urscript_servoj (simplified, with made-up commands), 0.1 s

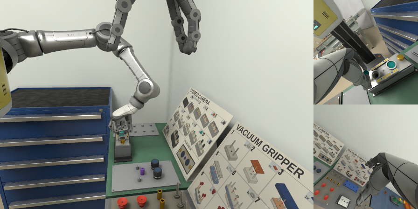R joints 81 84 -39 99 -93 93 -146, 569 -336 498, 0 0 -100, 100 0 0, 104, tips 9 -10 133, 25 112 135, 7 113 135, -11 113 131. L joints 97 36 -123 79 -36 76 34, 522 108 106, 0 0 -100, 100 0 0, 8, tips 17 -34 122, 18 -67 124, 7 -48 72, -11 -45 63. Torso joints 792. Base. Camera 516 -672 509, 19 93 -32, 98 -19 4
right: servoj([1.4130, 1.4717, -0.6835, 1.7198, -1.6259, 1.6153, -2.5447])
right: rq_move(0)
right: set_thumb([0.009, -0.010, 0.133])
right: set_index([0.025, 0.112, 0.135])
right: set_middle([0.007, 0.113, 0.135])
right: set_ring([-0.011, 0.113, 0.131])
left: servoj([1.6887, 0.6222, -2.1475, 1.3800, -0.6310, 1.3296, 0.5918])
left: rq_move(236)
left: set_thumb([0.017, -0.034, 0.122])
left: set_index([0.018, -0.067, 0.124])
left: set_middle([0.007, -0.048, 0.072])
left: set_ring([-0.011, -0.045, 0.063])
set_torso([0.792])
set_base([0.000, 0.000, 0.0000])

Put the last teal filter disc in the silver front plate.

right: servoj([1.4095, 1.4734, -0.6834, 1.7207, -1.6259, 1.6121, -2.5457])
left: servoj([1.6769, 0.6367, -2.1758, 1.3737, -0.6322, 1.3205, 0.5598])
left: rq_move(255)
left: set_thumb([0.018, -0.038, 0.121])
left: set_index([0.019, -0.062, 0.122])
left: set_ring([-0.011, -0.046, 0.063])
set_torso([0.793])
set_base([0.000, 0.000, 0.0003])
